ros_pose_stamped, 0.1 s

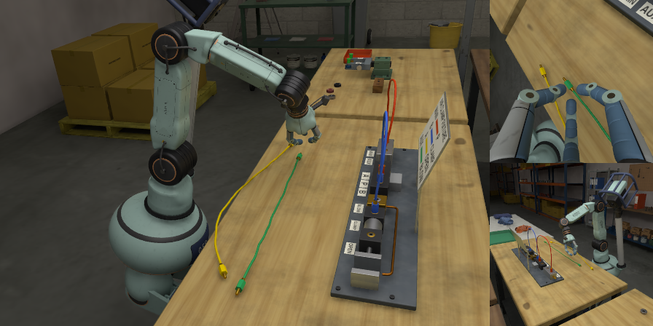R 369 131 98, 0 58 -82, 24 -79 -56, 20, tips 0 -18 147, 16 9 147, -16 9 147. Base. Camera 639 -1170 706, -30 84 -46, 95 30 -8
pose: {position: {x: 0.3691, y: 0.1312, z: 0.0979}, orientation: {x: -0.946, y: -0.113, z: -0.037, w: 0.301}}
gripper: {position: 0.0200}
thumb: {thumb_x: 0.0000, thumb_y: -0.0178, thumb_z: 0.1466}
index: {index_x: 0.0156, index_y: 0.0092, index_z: 0.1467}
middle: {middle_x: -0.0159, middle_y: 0.0089, middle_z: 0.1467}
base: {forward: 0.0000, left: 0.0000, turn_left: 0.000}

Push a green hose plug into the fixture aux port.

pose: {position: {x: 0.3499, y: 0.1286, z: 0.0687}, orientation: {x: -0.928, y: -0.039, z: -0.007, w: 0.372}}
gripper: {position: 0.0204}
thumb: {thumb_x: 0.0000, thumb_y: -0.0175, thumb_z: 0.1466}
index: {index_x: 0.0159, index_y: 0.0091, index_z: 0.1468}
middle: {middle_x: -0.0167, middle_y: 0.0096, middle_z: 0.1466}
base: {forward: 0.0001, left: 0.0000, turn_left: 0.000}
